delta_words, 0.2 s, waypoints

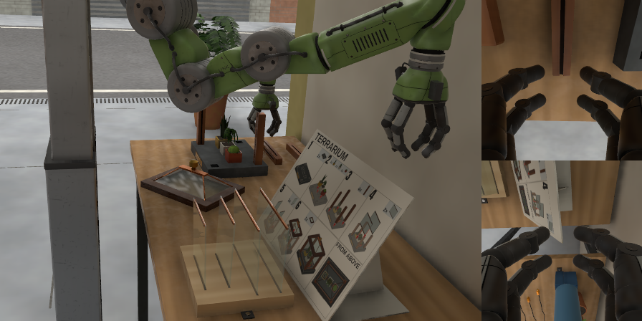R 338 320 956, 0 100 0, 97 0 24, 25, tips 19 -20 147, 18 21 146, -18 21 147, -18 -20 147. L 120 614 1924, 0 100 0, -97 0 -25, 37, tips 18 27 146, 18 -26 147, -18 -26 147, -18 27 147. Base. Camera 672, 2 36 93, 100 -6 0

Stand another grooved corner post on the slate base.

R right 0 tipaway 0 close 5t500505499i500493498m500493498r500507497 L down 23 near 1 tipaway 0 open 1t500500500i500500500m500500500r500500500 B500500500
